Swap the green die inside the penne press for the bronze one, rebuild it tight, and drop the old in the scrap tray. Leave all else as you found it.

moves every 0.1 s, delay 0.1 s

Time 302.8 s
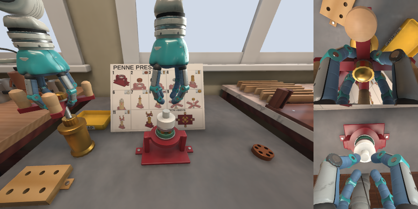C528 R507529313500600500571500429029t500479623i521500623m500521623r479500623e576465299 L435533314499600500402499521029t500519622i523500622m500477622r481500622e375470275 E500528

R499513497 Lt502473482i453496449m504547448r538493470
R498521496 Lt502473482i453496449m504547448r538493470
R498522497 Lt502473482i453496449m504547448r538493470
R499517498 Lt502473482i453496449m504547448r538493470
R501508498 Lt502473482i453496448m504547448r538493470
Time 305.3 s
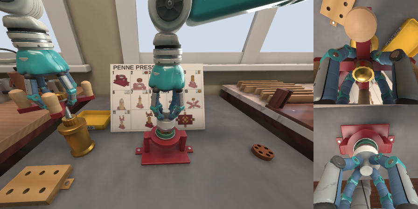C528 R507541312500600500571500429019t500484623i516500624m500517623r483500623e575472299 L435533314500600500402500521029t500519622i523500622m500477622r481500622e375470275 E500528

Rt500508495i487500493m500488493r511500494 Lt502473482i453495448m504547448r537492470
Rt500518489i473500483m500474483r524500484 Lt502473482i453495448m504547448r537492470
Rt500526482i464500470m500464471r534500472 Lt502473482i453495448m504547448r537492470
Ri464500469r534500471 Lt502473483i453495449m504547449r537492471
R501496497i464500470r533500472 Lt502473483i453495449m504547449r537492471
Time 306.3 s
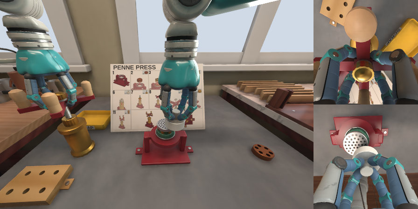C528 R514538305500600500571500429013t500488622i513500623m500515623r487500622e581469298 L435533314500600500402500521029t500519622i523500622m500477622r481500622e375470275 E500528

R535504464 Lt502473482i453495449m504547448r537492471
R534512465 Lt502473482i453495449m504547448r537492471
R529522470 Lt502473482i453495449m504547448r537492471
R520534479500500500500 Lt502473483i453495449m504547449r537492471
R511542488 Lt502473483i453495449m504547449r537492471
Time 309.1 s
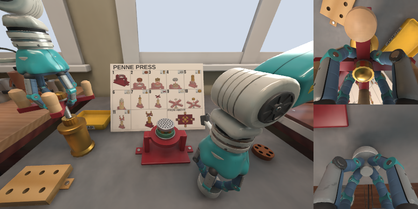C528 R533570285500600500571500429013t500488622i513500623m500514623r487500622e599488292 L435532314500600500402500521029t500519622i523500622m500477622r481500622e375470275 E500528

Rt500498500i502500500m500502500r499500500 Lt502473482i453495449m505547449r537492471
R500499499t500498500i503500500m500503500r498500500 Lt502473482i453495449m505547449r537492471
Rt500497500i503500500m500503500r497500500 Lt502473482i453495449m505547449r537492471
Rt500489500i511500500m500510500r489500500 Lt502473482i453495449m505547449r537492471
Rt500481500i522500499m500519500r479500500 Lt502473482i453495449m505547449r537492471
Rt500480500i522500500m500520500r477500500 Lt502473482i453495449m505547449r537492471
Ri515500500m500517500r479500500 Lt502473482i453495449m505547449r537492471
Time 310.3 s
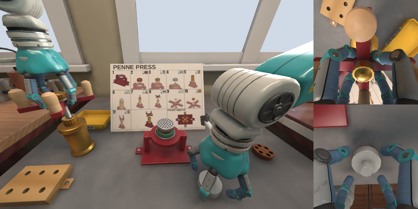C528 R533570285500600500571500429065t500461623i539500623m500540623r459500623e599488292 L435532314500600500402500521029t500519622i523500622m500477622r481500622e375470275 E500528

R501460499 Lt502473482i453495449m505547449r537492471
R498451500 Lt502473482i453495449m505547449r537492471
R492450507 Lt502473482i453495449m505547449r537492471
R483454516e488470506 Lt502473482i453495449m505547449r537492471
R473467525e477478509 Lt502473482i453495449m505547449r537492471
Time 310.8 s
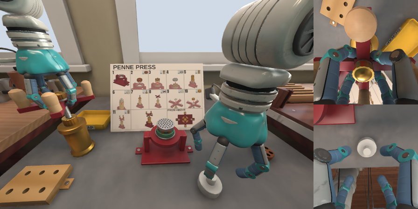C528 R531549287500600500571500429065t500461623i539500623m500540623r460500623e600475293 L435532314500600500402500521029t500519622i523500622m500477622r481500622e375470275 E500528

R466481532 Lt502473482i453495449m505547449r537492471
R463491536 Lt502473482i453495449m505547449r537492471
R463496536 Lt502473482i453495449m505547449r537492471
R468498530 Lt502473482i453495449m505547449r537492471
R476498523 Lt502473482i453495449m505547449r537492471
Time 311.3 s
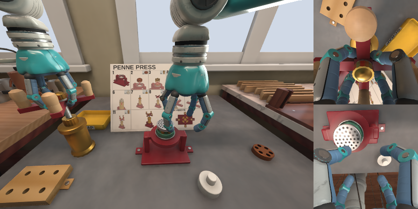C528 R513539305500600499571500429065t500461623i539500623m500540623r460500623e583470298 L435533314500600500402500521029t500519622i523500622m500477622r481500622e375470275 E500528

R487498513 Lt502473482i453495449m505547449r537492471
Lt502473482i453495449m505547449r537492471
R500499499 Lt502473482i453495449m505547449r537492471
Lt502473482i453495449m505547449r537492471
R500500499 Lt502473482i453495449m505547449r537492471
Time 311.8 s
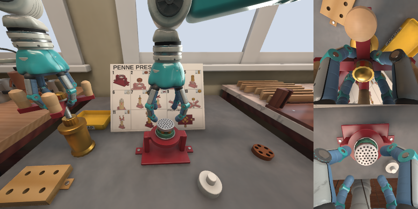C528 R506539312500600500571500429066t500461623i539500623m500540623r460500623e575471299 L435533314500600500402500521029t500519622i523500622m500477622r481500622e375470275 E500528

R501507503 Lt502473482i453495449m505547449r537492471
R501516507 Lt502473482i453495449m505547449r537492471
R501520506 Lt502473482i453495449m505547449r537492471
R501519503 Lt502473482i453495449m505547449r537492471
R500512500 Lt502473482i453495449m505547449r537492471
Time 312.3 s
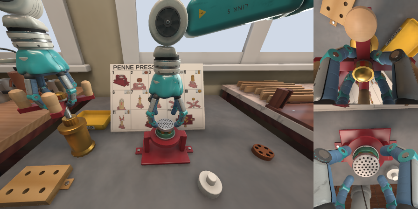C528 R507547315500600500571500429066t500461623i539500623m500540623r460500623e574475299 L435533314500600500402500521029t500519622i523500622m500477622r481500622e375470275 E500528

Lt502473482i453495449m505547449r537492471
Lt502473482i453495449m505547449r537492471
Lt502473482i453495449m505547449r537492471
Lt502473482i453495449m505547449r537492471
Lt502473482i453495449m505547449r537492471
R501494499 Lt502473482i453495449m505547449r537492471
R501485499 Lt502473482i453495449m505547449r537492471
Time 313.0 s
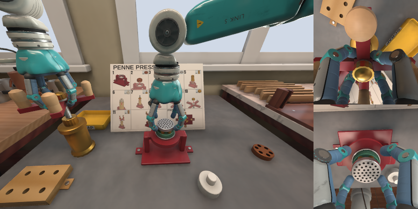C528 R507549315500600500571500429066t500461623i539500623m500540623r460500623e574477299 L435533314500600500402500521029t500519622i523500622m500477622r481500622e375470275 E500528

R500478499 Lt502473482i453495449m505547449r537492471
R500477499 Lt502473482i453495449m505547449r537492471
R500481499 Lt502473482i453495449m505547449r537492471
R500490499 Lt502473482i453495449m505547449r537492471
Lt502473482i453495449m505547449r537492471
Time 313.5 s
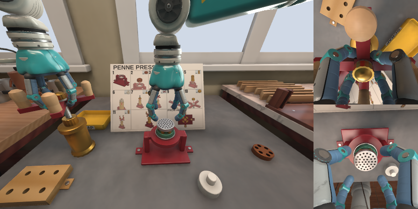C528 R507541315500600500571500429066t500461623i539500623m500540623r460500623e575472299 L435533314500600500402500521029t500519622i523500622m500477622r481500622e375470275 E500528

Lt502473482i453495449m505547449r537492471
Lt502473482i453495449m505547449r537492471
R500502497 Lt502473482i453495449m505547449r537492471
R501511492 Lt502473482i453495449m505547449r537492471
R501518490 Lt502473482i453495449m505547449r537492471
R500519493 Lt502473482i453495449m505547449r537492471
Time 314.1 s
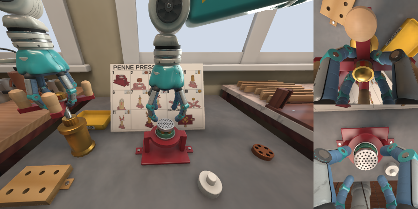C528 R507541314500600500571500429066t500461623i539500623m500540623r460500623e575473299 L435533314500600500402500521029t500519622i523500622m500477622r481500622e375470275 E500528

R500516497 Lt502473482i453495450m505547449r537492471
R500508499 Lt502473482i453495450m505547449r537492471
Lt502473482i453495450m505547449r537492471
Lt502473482i453495449m505547449r537492471
Lt502473482i453495450m505547449r537492471
Rt500504500i495500500m500495500r505500500 Lt502473482i453495450m505547449r537492471
Lt502473482i453495450m505547449r537492471
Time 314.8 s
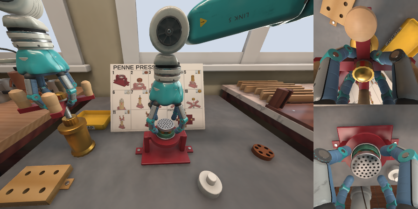C528 R507549312500600500571500429066t500461623i539500623m500540623r460500623e575477299 L435533314500600500402500521029t500519622i523500622m500477622r481500622e375470275 E500528

Rt500504500m500495500 Lt502473482i453495450m505547449r537492471
Rt500504500i495500500m500495500r505500500 Lt502473482i453495450m505547449r537492471
Rt500504500i495500500m500495500 Lt502473482i453495450m505547449r537492471
Rt500504500i495500500m500495500r504500500 Lt502473482i453495450m505547449r537492471
Rt500504500i495500500m500495500r504500500 Lt502473482i453495450m505547449r537492471
Rt500504500i495500500m500495500r504500500 Lt502473482i453495450m505547449r537492471
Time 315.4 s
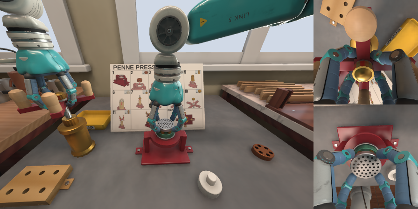C528 R507549312500600500571500429050t500468623i531500623m500532623r467500623e575477299 L435533314500600500402500521029t500519622i523500622m500477622r481500622e375470275 E500528

Rt500503500i495500499m500495499 Lt502473482i453495450m505547449r537492471
Rt500518493i474500488m500474488r525500489 Lt502473482i453495450m505547449r537492471
Rt500530483i458500472m500458472r542500474 Lt502473482i453495450m505547449r537492471
Rt500536477i453500463m500453463r547500464 Lt502473482i453495450m505547449r537492471
R502496498i454500464m500454464r546500465 Lt502473482i453495450m505547449r537492471
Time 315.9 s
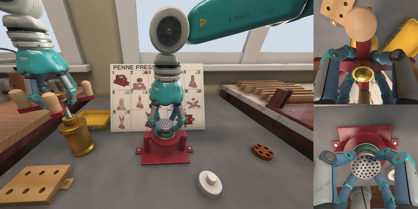C528 R507549312500600500571500429044t500471622i528500622m500529622r471500622e575477299 L435533314500600500402500521029t500519622i523500622m500477622r481500622e375470275 E500528

R505491496t500534479m500454465 Lt502473482i453495450m505547449r537492471
R513488491i455500465r545500466 Lt502473482i453495450m505547449r537492471
R525491484 Lt502473482i453495450m505547449r537492471
R534496479 Lt502473482i453495450m505547449r537492471
R540499476 Lt502473482i453495450m505547449r537492471
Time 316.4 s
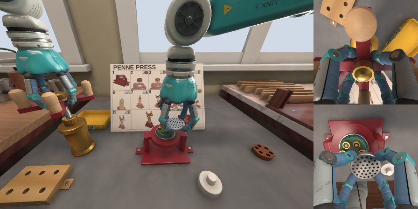C528 R513546309500600500571500429044t500472622i528500622m500529622r471500622e582474298 L435533314500600500402500521029t500519622i523500622m500477622r481500622e375470275 E500528

R542499474 Lt502473482i453495450m505547449r537492471
R543499473 Lt502473482i453495450m505547449r537492471
R542499474e540493483 Lt502473482i453495450m505547449r537492471
R542499474e540492480 Lt502473482i453495450m505547449r537492471
R541502474e540496477 Lt502473482i453495450m505547449r537492471
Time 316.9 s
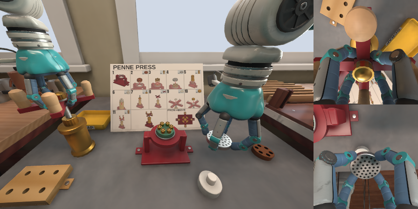C528 R538546294500600500571501429044t500472622i528500622m500529622r471500622e604472291 L435532314500600500402500521029t500519622i523500622m500477622r481500622e375470275 E500528

R540509475e538502475 Lt502473482i453495450m505547449r537492471
R535519478e529507478 Lt502473482i453495450m505547449r537492471
R526531484499500500500 Lt502473482i453495450m505547449r537492471
R516539490 Lt502473482i453495450m505547449r537492471
R508541496 Lt502473482i453495450m505547449r537492471
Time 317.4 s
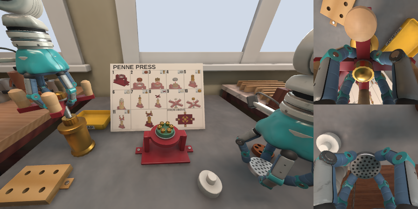C528 R556557282500600499571500429044t500472622i528500622m500529622r471500622e622474279 L435532314500600500402500521029t500519622i523500622m500477622r481500622e375470275 E500528

R502537498 Lt502473482i453495450m505547449r537492471
R499529499 Lt502473482i453495450m505547449r537492471
R499518500 Lt502473482i453495450m505547449r537492471
R500507499 Lt502473482i453495450m505547449r537492471
Lt502473482i453495450m505547449r537492471
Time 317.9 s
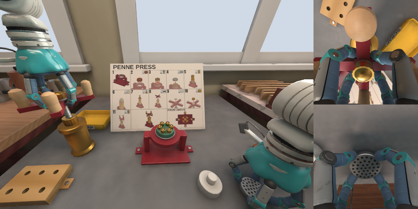C528 R557574282500600499571499429044t500472622i528500622m500529622r471500622e621487278 L435532314500600500402500521029t500519622i523500622m500477622r481500622e375470275 E500528

R500498499 Lt502473482i453495450m505547449r537492471
Lt502473482i453495450m505547449r537492471
R500499500 Lt502473482i453495450m505547449r537492471
R500500500 Lt502473482i453495450m505547449r537492471
R500502499 Lt502473482i453495450m505547449r537492471
R500503499 Lt502473481i453495449m505547449r537492470
R500503499e499501501 Lt502473481i453495449m505547449r537492470
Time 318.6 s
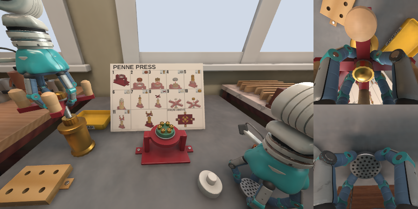C528 R557574282500600499571499429044t500472622i528500622m500529622r471500622e621488278 L435532314500600500402500521029t500519622i523500622m500477622r481500622e375470275 E500528

R500502499e498499502 Lt502473482i453495450m505547449r537492471
R500498499 Lt502473482i453495450m505547449r537492471
Lt502473482i453495450m505547449r537492471
Lt502473482i453495450m505547449r537492471
Lt502473482i453495450m505547449r537492471
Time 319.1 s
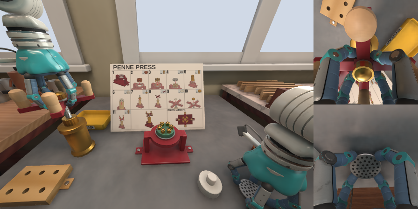C528 R557576282500600499571500429044t500472622i528500622m500529622r471500622e620488279 L435532314500600500402500521029t500519622i523500622m500477622r481500622e375470275 E500528

Lt502473482i453495450m505547449r537492471
Lt502473482i453495450m505547449r537492471
R500499499t500531481i457501470m500457470r543501471 Lt502473482i453495450m505547449r537492471
Rt500515494i477500491m500477491r523500491 Lt502473482i453495450m505547449r537492471
Rt500499500i500500501m500500501r500500501 Lt502473482i453495450m505547449r537492471
Rt500498500i501500500m500501500r499500500 Lt502473482i453495450m505547450r537492471
Rt500498500i502500500m500502500r498500500 Lt502473482i453495450m505547450r537492471
Rt500497499i503500499m500503499r497500499 Lt502473482i453495450m505547449r537492471
Rt500493500i509500500m500508500r492500500 Lt502473482i453495450m505547449r537492471
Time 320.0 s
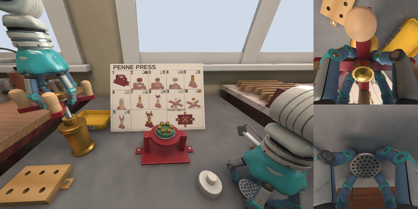C528 R557576282500600499571499429049t500469622i531500623m500531623r468500623e620488279 L435532314500600500402500521029t500519622i523500622m500477622r481500622e375470275 E500528

Rt500493501i510500500m500509500r491500501 Lt502473482i453495450m505547450r537492471
Ri509500500r491500501 Lt502473482i453495450m505547450r537492471
Ri507500501r492500501 Lt502473482i453495450m505547450r537492471
Ri502500500m500501500r492500501 Lt502473482i453495450m505547450r537492471
R500491498t500499500i499500500r493500501 Lt502473482i453495450m505547450r537492471
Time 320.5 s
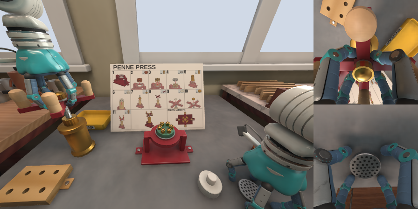C528 R557576282500600499571499429065t500461623i541500623m500540623r462500622e620488279 L435532314500600500402500521029t500519622i523500622m500477622r481500622e375470275 E500528

R501479498i498500500 Lt502473482i453495450m505547450r537492471
R501467499501500500500r501500500 Lt502473482i453495450m505547450r537492471
R500458499r504500500 Lt502473482i453495450m505547450r537492471
R498453500 Lt502473482i453495450m505547450r537492471
R494451503r503500500 Lt502473482i453495450m505547450r537492471
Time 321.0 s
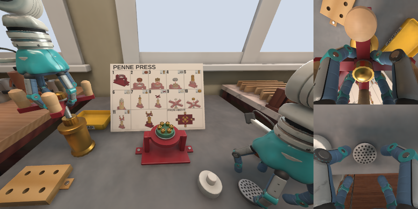C528 R557565282500600500571500429066t500461623i540500623m500540623r456500623e623480278 L435532314500600500402500521029t500519622i523500622m500477622r481500622e375470275 E500528

R484457508 Lt502473482i453495450m505547450r537492471
R473465514 Lt502473482i453495450m505547450r537492471
R465477520e468490525 Lt502473482i453495450m505547450r537492471
R460488523e460495527 Lt502473482i453495450m505547450r537492471
R458495524e458501525 Lt502473482i453495450m505547450r537492471
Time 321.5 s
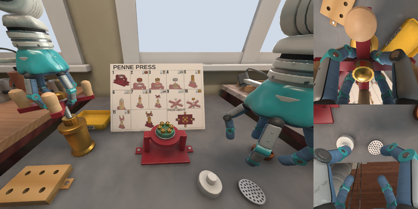C528 R546542288500600500571500429066t500461623i539500623m500540623r460500623e615468285 L435532314500600500402500521029t500519622i523500622m500477622r481500622e375470275 E500528

R458498524e460506521 Lt502473482i453495450m505547450r537492471
R458499523 Lt502473482i453495450m505547450r537492471
R458499523 Lt502473482i453495450m505547450r537492471
R458498523 Lt502473482i453495450m505547450r537492471
R460498522 Lt502473482i453495450m505547449r537492471
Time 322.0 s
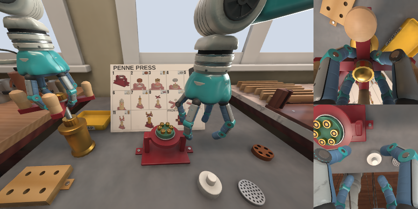C528 R523542302500600499571500429066t500461623i539500623m500540623r460500623e592471296 L435533314500600500402500521029t500519622i523500622m500477622r481500622e375470275 E500528

R467499518 Lt502473482i453495450m505547449r537492471
R474498514 Lt502473482i453495450m505547450r537492471
R485498508 Lt502473482i453495450m505547450r537492471
R495498502 Lt502473482i453495450m505547450r537492471
Lt502473482i453495450m505547450r537492471
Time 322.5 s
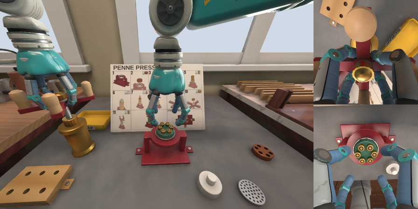C528 R507542312500600499571500429066t500461623i539500623m500540623r460500623e575473299 L435533314500600500402500521029t500519622i523500622m500477622r481500622e375470275 E500528

Lt502473482i453495450m505547450r537492471
Lt502473482i453495450m505547449r537492471
R501504499 Lt502473482i453495450m505547450r537492471
R502512499 Lt502473482i453495450m505547450r537492471
R501518499 Lt502473482i453495450m505547450r537492471
R501520500 Lt502473482i453495450m505547450r537492471
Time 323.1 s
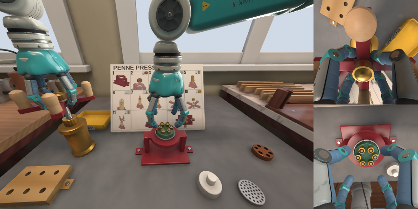C528 R507545312499600500571500429066t500461623i539500623m500540623r460500623e575475299 L435533314500600500402500521029t500519622i523500622m500477622r481500622e375470275 E500528

R501519499 Lt502473482i453495450m505547450r537492471
R500515499 Lt502473482i453495450m505547450r537492471
R500508499 Lt502473482i453495450m505547450r537492471
Lt502473482i453495450m505547450r537492471
R501499499 Lt502473482i453495450m505547450r537492471
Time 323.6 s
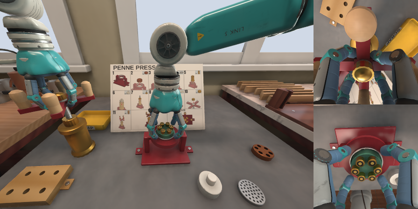C528 R507554312499600500571500429066t500461623i539500623m500540623r460500623e574480299 L435533314500600500402500521029t500519622i523500622m500477622r481500622e375470275 E500528

Lt502473482i453495450m505547450r537492471
Rt500501500i499500500m500499500r502500499 Lt502473482i453495450m505547450r537492471
Rt500505500i495500500m500496500r505500499 Lt502473482i453495450m505547450r537492471
Rr505500500 Lt502473482i453495450m505547450r537492471
Rt500505500i495500500m500495500r505500500 Lt502473482i453495450m505547450r537492471
Rt500505500i495500500m500496500r504500500 Lt502473482i453495450m505547450r537492471
Rt500505500i495500500m500496500r504500500 Lt502473482i453495450m505547450r537492471
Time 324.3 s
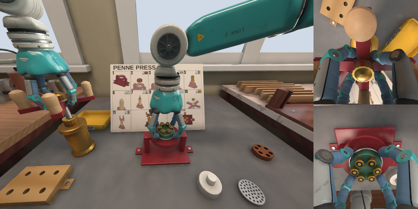C528 R507555312499600500571500429058t500465623i535500623m500536623r465500623e574480299 L435533314500600500402500521029t500519622i523500622m500477622r481500622e375470275 E500528

Rt500505500i495500500m500496500r504500500 Lt502473482i453495450m505547450r537492471
Rt500505500i495500500m500496500r504500500 Lt502473482i453495450m505547450r537492471
Rt500499500i495500500m500496500r499500500 Lt502473482i453495450m505547450r537492471
Rt500511496i484500494m500485495r515500495 Lt502473482i453495450m505547450r537492471
Rt500527486i464500479m500464481r537500480 Lt502473482i453495450m505547450r537492471
Rt500538474i452500460m500451462r550500461 Lt502473482i453495450m505547450r537492471
Rt500539472i451500456m500451458r550500457 Lt502473482i453495450m505547450r537492471
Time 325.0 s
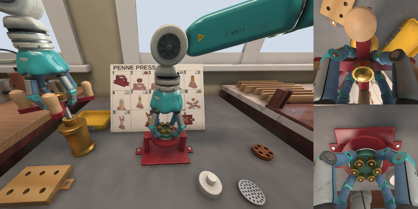C528 R507555312499600500571500429045t500472623i528500623m500530622r470500622e574480298 L435533314500600500402500521029t500519622i523500622m500477622r481500622e375470275 E500528

Ri452500457m500451459r549500458 Lt502473482i453495450m505547450r537492471
Lt502473482i453495450m505547450r537492471
Lt502473482i453495450m505547450r537492471
Rt500537473 Lt502473482i453495450m505547450r537492471
Lt502473482i453495450m505547450r537492471
Lt502473482i453495450m505547450r537492471
R500497498 Lt502473482i453495450m505547450r537492471
R500496498 Lt502473482i453495450m505547450r537492471
Lt502473482i453495450m505547450r537492471
Lt502473482i453495450m505547450r537492471
Lt502473482i453495450m505547450r537492471
Lt502473482i453495450m505547450r537492471
R500496498 Lt502473482i453495450m505547450r537492471
R500495498 Lt502473482i453495450m505547450r537492471
R500494498 Lt502473482i453495450m505547450r537492471
R501493498 Lt502473482i453495450m505547450r537492471
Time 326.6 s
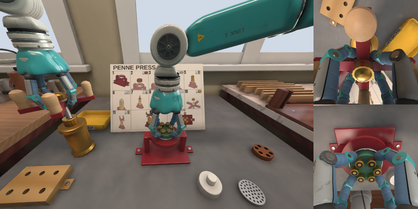C528 R507555312500600500571500429044t500473622i528500622m500530622r470500622e574480298 L435533314500600500402500521029t500519622i523500622m500477622r481500622e375470275 E500528

R501492499 Lt502473482i453495450m505547450r537492471
R500491499 Lt502473482i453495450m505547450r537492471
R500490498 Lt502473482i453495450m505547450r537492471
R500491498 Lt502473482i453495450m505547450r537492471
R501494499 Lt502473482i453495450m505547450r537492471
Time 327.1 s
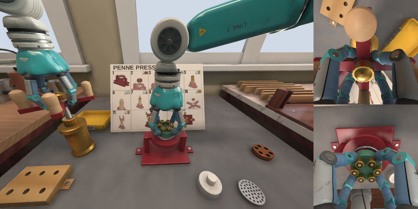C528 R507552312499600500571501429044t500473622i528500622m500530622r470500622e575479299 L435533314500600500402500521029t500519622i523500622m500477622r481500622e375470275 E500528

R501494499 Lt502473482i453495450m505547450r537492471
R500493499 Lt502473482i453495450m505547450r537492471
Rt500536475i452500458m500451458 Lt502473482i453495450m505547450r537492471
R500496499 Lt502473482i453495450m505547450r537492471
Lt502473482i453495450m505547450r537492471
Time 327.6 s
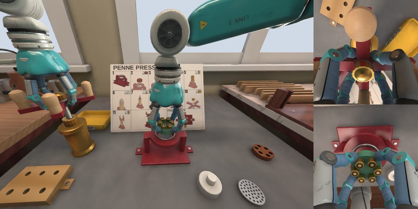C528 R507550312499600500571500429044t500474621i528500622m500530622r470500622e575478299 L435533314500600500402500521029t500519622i523500622m500477622r481500622e375470275 E500528

Lt502473482i453495450m505547450r537492471
Lt502473482i453495450m505547450r537492471
Lt502473482i453495450m505547450r537492471
R500498499 Lt502473482i453495450m505547450r537492471
R500499499 Lt502473482i453495450m505547450r537492471
Lt502473482i453495450m505547450r537492471
Lt502473482i453495450m505547450r537492471
Lt502473482i453495450m505547450r537492471
R501497498 Lt502473482i453495450m505547450r537492471
R503494498 Lt502473482i453495450m505547450r537492471
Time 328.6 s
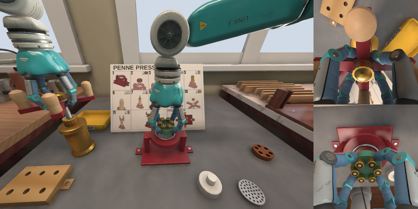C528 R507550312499600500571500429044t500473621i528500622m500530622r470500622e575478299 L435533314500600500402500521029t500519622i523500622m500477622r481500622e375470275 E500528

R507489498 Lt502473482i453495450m505547450r537492471
R517490497 Lt502473482i453495450m505547450r537492471
R528494496 Lt502473482i453495450m505547450r537492471
R537497495500501499500 Lt502473482i453495450m505547450r537492471
R541498495500502500500 Lt502473482i453495450m505547450r537492471
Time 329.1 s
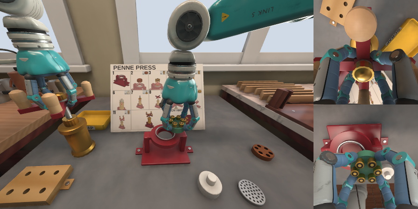C528 R516548311499600500570500429044t500473621i528500622m500530622r470500622e582476298 L435533314500600500402500521029t500519622i523500622m500477622r481500622e375470275 E500528

R542498494500503500500 Lt502473481i453495450m505547449r537492470
R544498494500504500500 Lt502473481i453495450m505547449r537492470
R544498494499504500500 Lt502473482i453495450m505547450r537492471
R543499494499503500500e536494482 Lt502473482i453495450m505547450r537492471
R541505495500503500500e531496482 Lt502473482i453495450m505547450r537492471
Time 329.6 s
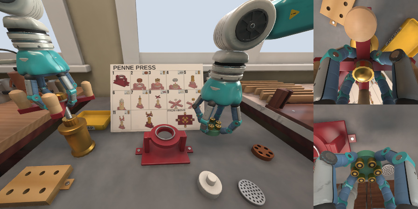C528 R538548309500600500566500425044t500474621i528500622m500530622r470500622e604473291 L435533314500600500402500521029t500519622i523500622m500477622r481500622e375470275 E500528

R538513495500503500500e528501482 Lt502473482i453495450m505547450r537492471
R531523496500503500500 Lt502473482i453495450m505547450r537492471
R522532497500503500500 Lt502473482i453495450m505547450r537492471
R512535498500502500500 Lt502473482i453495450m505547450r537492471
R505534499 Lt502473482i453495450m505547450r537492471
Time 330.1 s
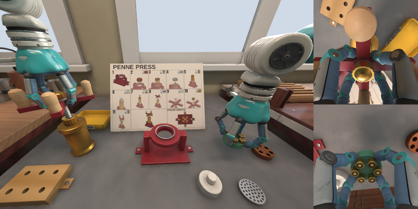C528 R556558307500600500562500421044t500474621i528500622m500530622r470500622e618476283 L435532314500600500402500521029t500519622i523500622m500477622r481500622e375470275 E500528

R501528499 Lt502473482i453495450m505547450r537492471
R500521499 Lt502473482i453495450m505547450r537492471
R499511499501501500500 Lt502473481i453495450m505547449r537492470
Lt502473482i453495450m505547449r537492470
Rt500536476i452501458m499451457r549501458 Lt502473482i453495450m505547450r537492471
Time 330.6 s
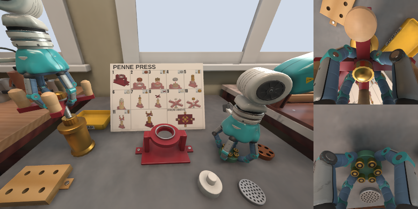C528 R558573307500600500561500421044t500474621i528500622m500530622r470500622e616485283 L435532314500600500402500521029t500519622i523500622m500477622r481500622e375470275 E500528

R500497499 Lt502473482i453495450m505547450r537492471
Lt502473482i453495450m505547450r537492471
R500499499 Lt502473482i453495450m505547449r537492470
R500501499 Lt502473482i453495450m505547449r537492470
R500503499 Lt502473482i453495450m505547450r537492471
R500503499 Lt502473482i453495450m505547450r537492471
R500497499 Lt502473482i453495450m505547450r537492471
